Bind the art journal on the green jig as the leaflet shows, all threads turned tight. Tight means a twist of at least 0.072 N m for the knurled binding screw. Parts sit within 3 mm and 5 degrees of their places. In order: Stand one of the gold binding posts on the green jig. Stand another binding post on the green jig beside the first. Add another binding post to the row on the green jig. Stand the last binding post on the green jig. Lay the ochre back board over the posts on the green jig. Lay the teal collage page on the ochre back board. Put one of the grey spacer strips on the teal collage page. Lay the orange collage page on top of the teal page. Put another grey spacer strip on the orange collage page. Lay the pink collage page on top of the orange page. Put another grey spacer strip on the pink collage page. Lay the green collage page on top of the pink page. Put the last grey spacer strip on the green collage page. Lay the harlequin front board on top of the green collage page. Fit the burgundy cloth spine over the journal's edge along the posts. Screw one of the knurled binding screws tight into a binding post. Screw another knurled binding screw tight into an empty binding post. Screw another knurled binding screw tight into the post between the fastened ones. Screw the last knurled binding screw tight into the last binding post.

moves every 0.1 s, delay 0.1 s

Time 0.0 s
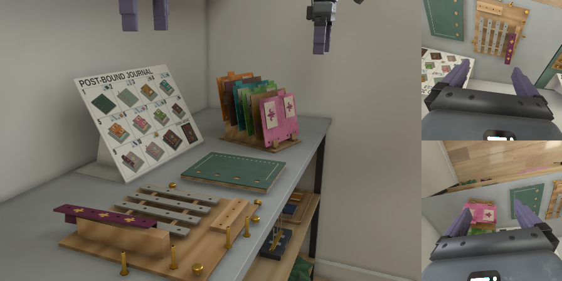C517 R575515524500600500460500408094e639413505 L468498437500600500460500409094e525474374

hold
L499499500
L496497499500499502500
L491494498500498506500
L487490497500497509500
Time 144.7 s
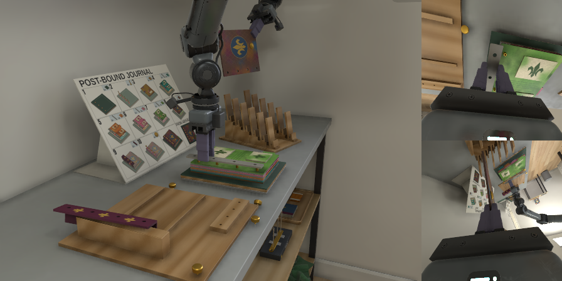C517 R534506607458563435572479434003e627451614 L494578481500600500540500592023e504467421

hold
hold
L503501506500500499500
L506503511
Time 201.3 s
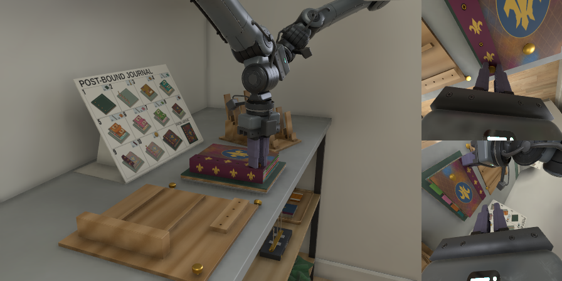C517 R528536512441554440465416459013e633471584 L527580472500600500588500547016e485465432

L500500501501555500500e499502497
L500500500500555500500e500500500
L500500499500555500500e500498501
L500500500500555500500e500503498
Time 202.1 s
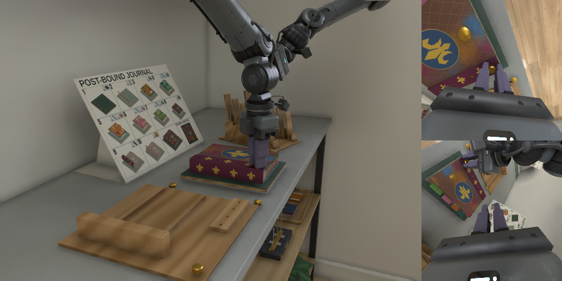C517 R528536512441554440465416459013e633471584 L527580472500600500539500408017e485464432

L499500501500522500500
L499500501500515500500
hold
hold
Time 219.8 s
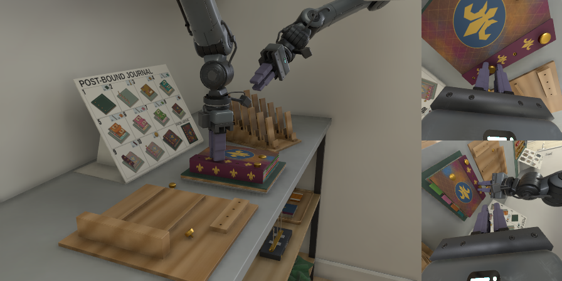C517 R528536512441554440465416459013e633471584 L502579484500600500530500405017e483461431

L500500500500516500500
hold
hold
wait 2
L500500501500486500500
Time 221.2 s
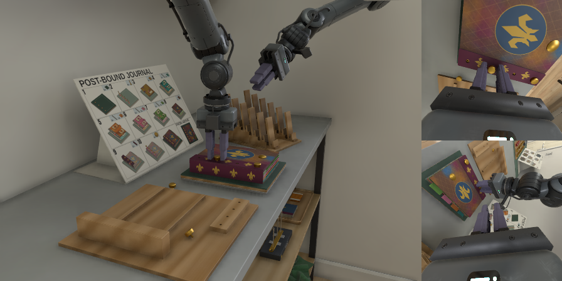C517 R528536512441554440465416459013e633471584 L502579484500600500598500482024e483471424

L500501500500443500500
L500500500500443501500
L500500501500442501500
L500500500500442500500
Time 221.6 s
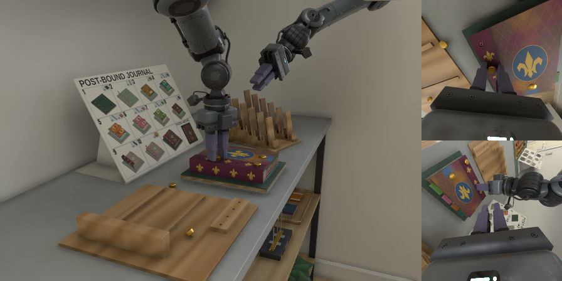C517 R528536512441554440465416459013e633471584 L501579484500600500576500565024e485479419

L500500500500443500500
L500500500500443500500e503506498
L501500500500443500500e501502499
L500500500500443500500e500500500
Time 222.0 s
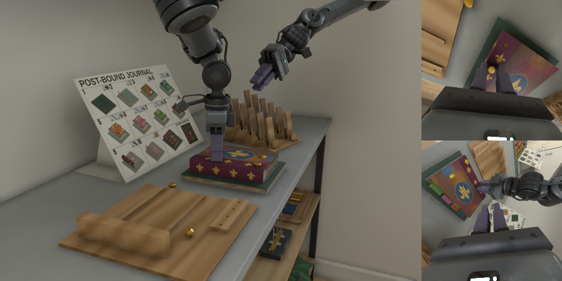C517 R528536512441554440465416459013e633471584 L502579484500600500497500600024e487485417

L501501500500442500500e499498501
L500500501500442500500e501501500
L500500500500443500500e500500500
L500500500500443500500e500500500
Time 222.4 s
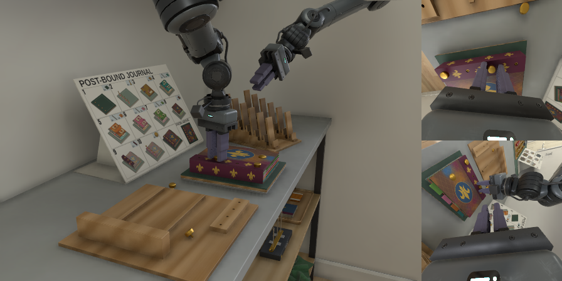C517 R528536512441554440465416459013e633471584 L502579484500600500420500561024e487485417

L500500500500442500500e500500500
L500500500500442500500e500498501
L500500500500443500500e501501499
L500500500500442500500e500501499
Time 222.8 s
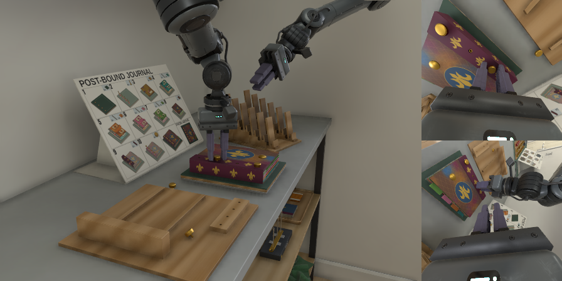C517 R528536512441554440465416459013e633471584 L502579484500600500403500476024e487485417

L500500500500444500487
L500499501500456500500e503507497
L500501500500472499500
L499500500500498500500
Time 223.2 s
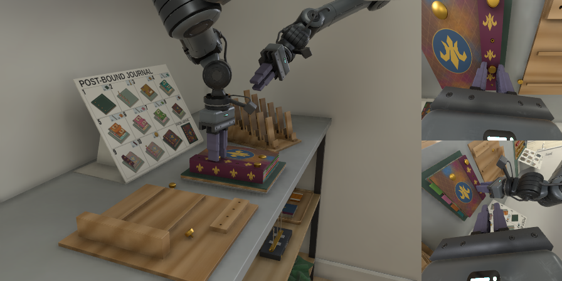C517 R528536512441554440465416459013e633471584 L502579484500600500449500414024e488487416

L500500500500523500500
L500500500500542500500
L500500500500553500500e493484506
L500500500500557500500
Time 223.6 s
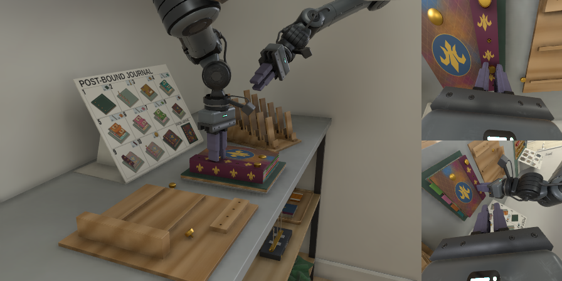C517 R528536512441554440465416459013e633471584 L502580484500600500428500430017e487485417

L500500500500558500500
L500500500500558500500e494482508
L500500500500557500500
L500500500500557500500
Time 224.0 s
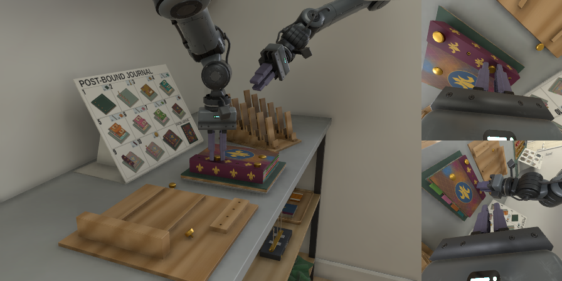C517 R528536512441554440465416459013e633471584 L502580484500600500401500511017e485478420

L500500500500558500500e497481510
L500500500501558500500
L500500500501558500500
L500500500500557501500e500480515
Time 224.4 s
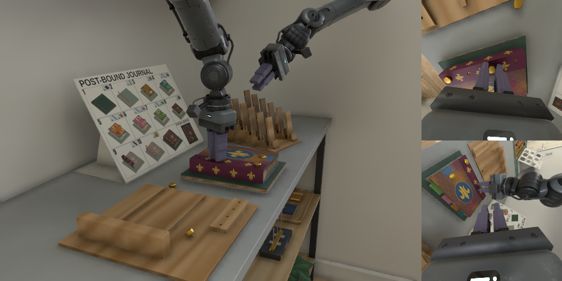C517 R528536512441554440465416459013e633471584 L502580484500600500446500584017e483470425

L500500501500557501500
L499500501500558500500
L500500500500558500500e501488508
L500500500501557500500e500496502
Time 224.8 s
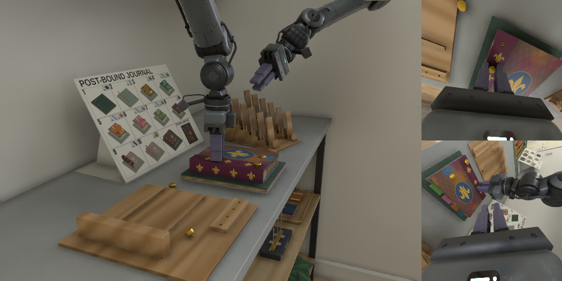C517 R528536512441554440465416459013e633471584 L502580484500600500531500595017e483461431

L500500500500558500500e500497501
L500500501500558500500e500498500
L500499501500557500500e500500500
L500500501500557500500e499500497
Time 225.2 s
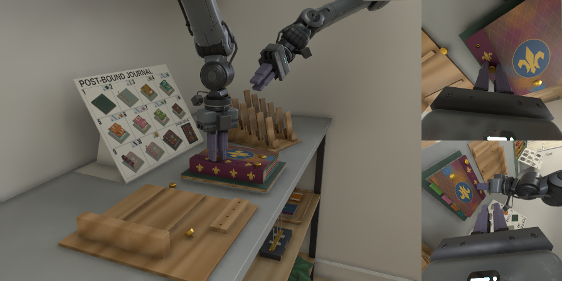C517 R528536512441554440465416459013e633471584 L502580483500600500594500535017e484460432

L500500501500558500500e500500500
L500500500500558500500e500500500
L500500500500557499500e499499498
L500499500500558499500e500499501
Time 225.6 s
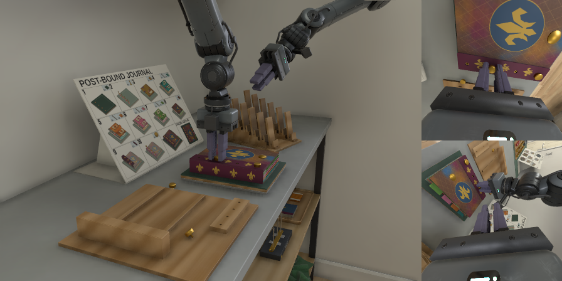C517 R528536512441554440465416459013e633471584 L502580484499600500586500450017e484460432

L500499501500556500510
L500500501500544500507e501496503
L500500501500530500500
L500499500500515500500
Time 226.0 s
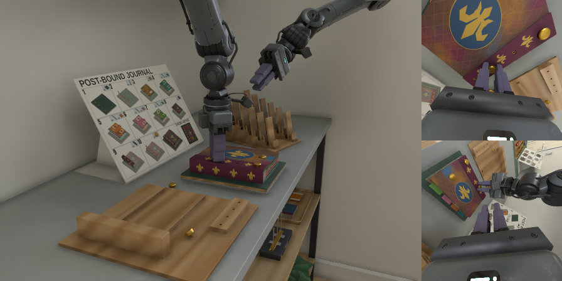C517 R528536512441554440465416459013e633471584 L502580484500600500524500403017e484458433

L500499500500505500500
L500500500
hold
hold
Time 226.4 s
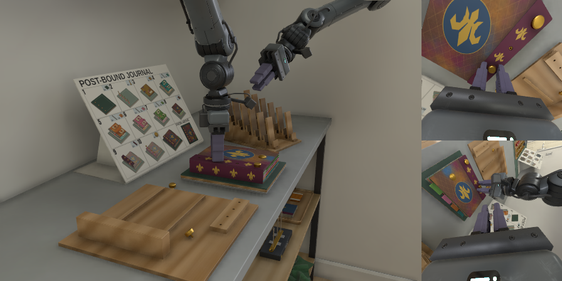C517 R528536512441554440465416459013e633471584 L502580484500600500510500400024e484458434

hold
L500500500500486500500
L500500500500470500500
L500500499500457500500
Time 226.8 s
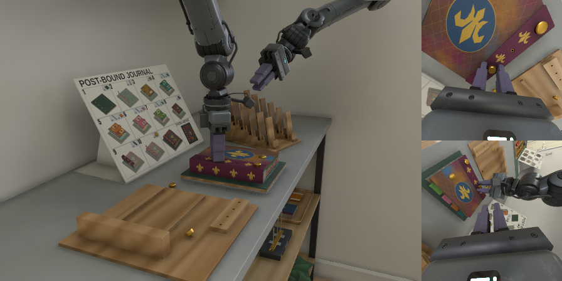C517 R528536512441554440465416459013e633471584 L502580484500600500525500403024e484459433

L500500499500448500500
L500501500500443500500
L500501500500443500500
L500500500500443501500
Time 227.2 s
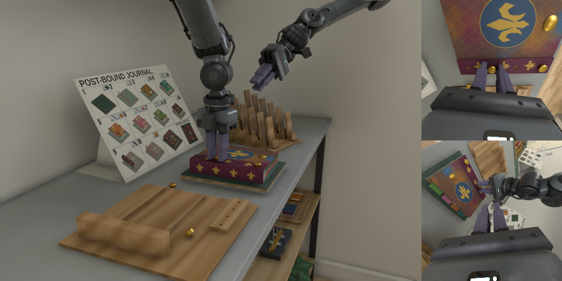C517 R528536512441554440465416459013e633471584 L502580484500600500587500451024e483466427

L500500500500442501500
L500500500500442500500
L500500500500443500500
L500500500500443500500
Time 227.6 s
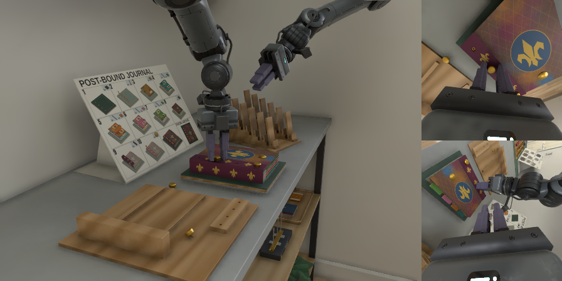C517 R528536512441554440465416459013e633471584 L502580484500600500593500537024e484475422

L500500501500443500500
L500500500500443500500
L500500500500442500500
L500501500500442500500e504510496
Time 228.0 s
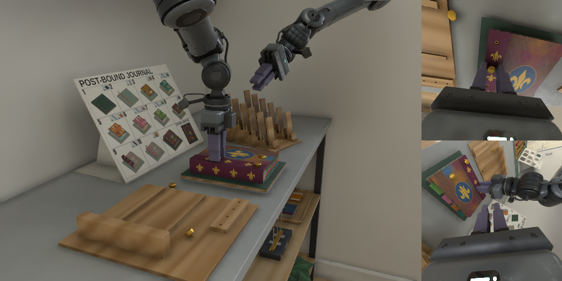C517 R528536512441554440465416459013e633471584 L502579484500600500530500595024e486483418

L500501500500443500500e502504499
L500500500500443500500e500499501
L500500500500442500500e500500501
L500500500500443500500e501502501
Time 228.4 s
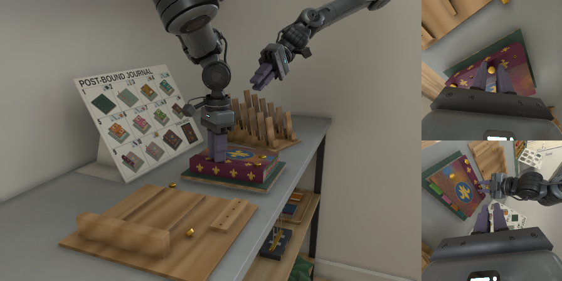C517 R528536512441554440465416459013e633471584 L501580484500600501436500577024e487485416

L500500500500443500500e500499502
L500500500500443500500e500500501
L500500500500443500500e500500501
L501500499500442500500e500500500
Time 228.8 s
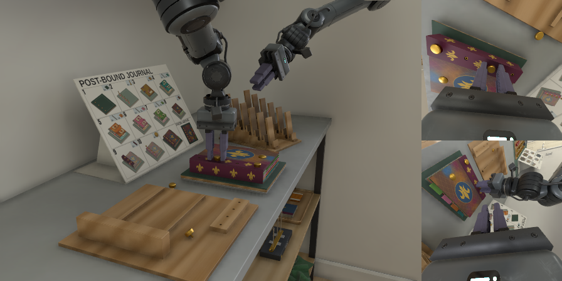C517 R528536512441554440465416459013e633471584 L501580484500600500401500510024e487485416

L500499500500442500500e501501500
L500500500500442499500e500499501
L500500501500445499487
L499500501500456500500
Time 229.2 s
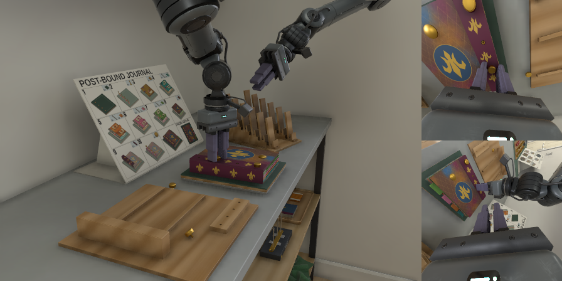C517 R528536512441554440465416459013e633471584 L502580484500600500429500429024e487485417

L500501499500472500500e502505498
L500500499500498500500
L501500500500523500500
L501500500500542500500
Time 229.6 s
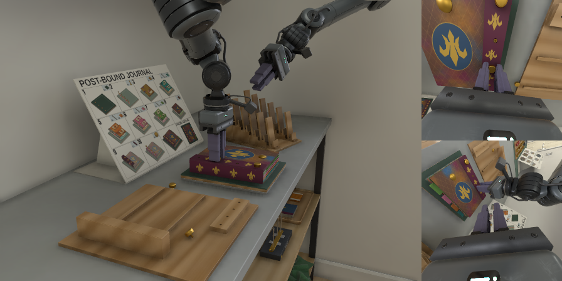C517 R528536512441554440465416459013e633471584 L501580484500600500448500415017e488487416

L500500500500553500500
L500500500500557500500e493483508
L500500500500557500500
L500500500500557501500
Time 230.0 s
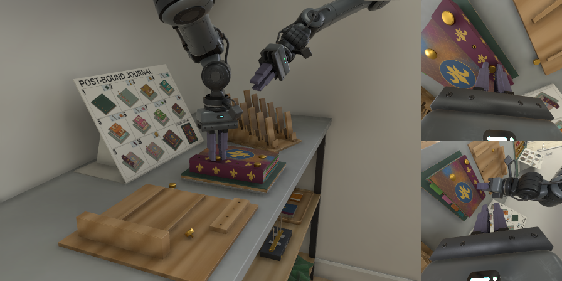C517 R528536512441554440465416459013e633471584 L502580484500600500402500479017e486481418

L500500500500558501500e496482510
L500500500500558500500
L499500500500557500500
L499500500500557500500e497480511
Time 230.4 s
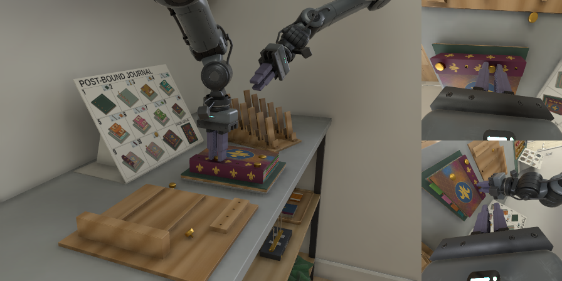C517 R528536512441554440465416459013e633471584 L502580484500600500422500562017e484474422

L499500500500558501500
L499500500500558501500
L499500500501557500500e500479513
L499500500501557500500
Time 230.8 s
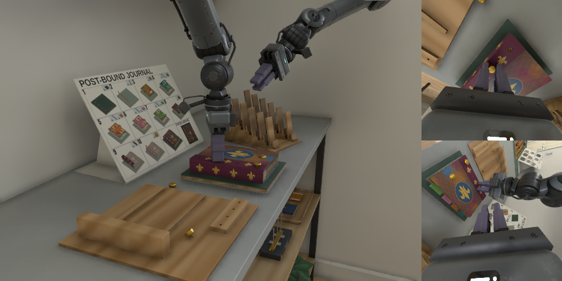C517 R528536512441554440465416459013e633471584 L502580484500600500510500600017e483463429

L500500501500558501500e502489509
L500500501500557501500e501499502
L500500501500557500500e500501499
L499500501500558500500e499501497
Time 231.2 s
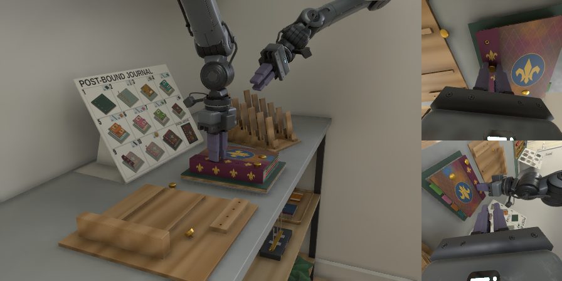C517 R528536512441554440465416459013e633471584 L502580483500600500577500564017e484461432

L500500501501558500500e500500501
L500500501501557500500e500498501
L500500501500558500500e500500500
L500500501500558500500e500500500
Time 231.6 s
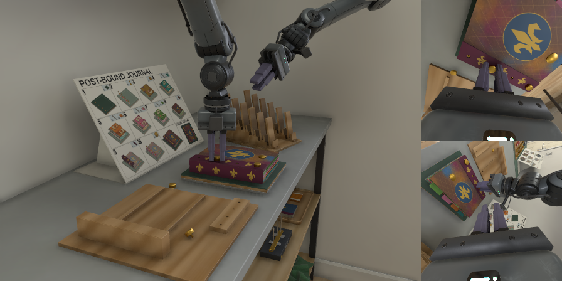C517 R528536512441554440465416459013e633471584 L502580483500600500598500481017e484460432

L500500501500558500500e500499500
L500500501500558500500e500499500
L500500501500555500510
L500500501500544500507e501494504
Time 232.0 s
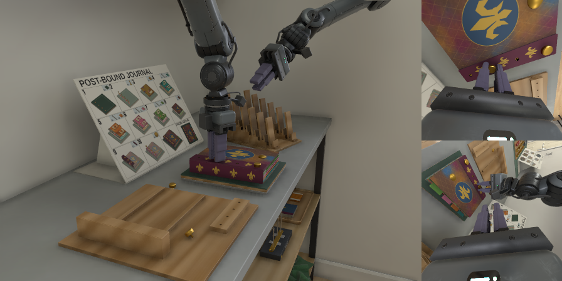C517 R528536512441554440465416459013e633471584 L501580483500600500547500412017e484460432

L500500501500530500500
L500500500501515500500
L500500500500505500500e499501497
Le499504496
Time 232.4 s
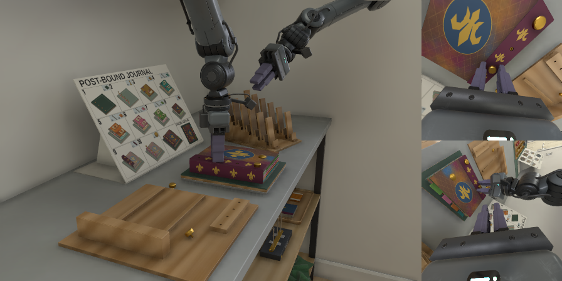C517 R528536512441554440465416459013e633471584 L501580484500600500510500401024e484458434

hold
hold
hold
L501500500500486500500
L501500500500470500500
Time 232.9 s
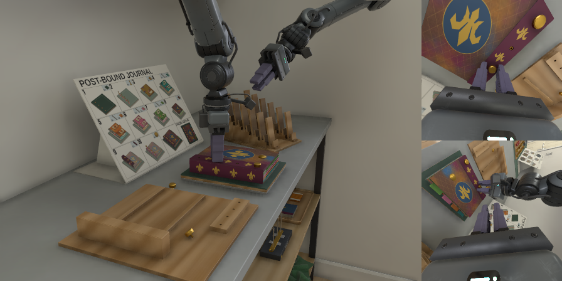C517 R528536512441554440465416459013e633471584 L501580484500600500510500401024e484459433

L500500499500457500500
L499500500501448500500
L500501500501444500500
L500501500500442500500
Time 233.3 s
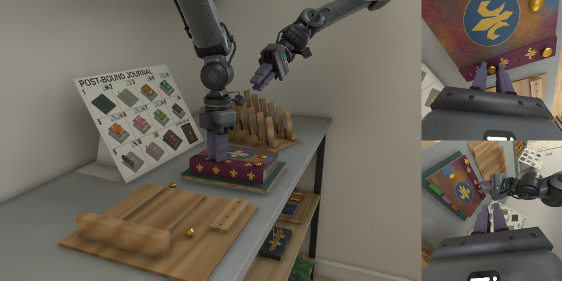C517 R528536512441554440465416459013e633471584 L501580484500600500566500425024e483465428

L500500500500442500500
L500500500500442500500
L500500500500442500500
L500500500500442500500e503515492
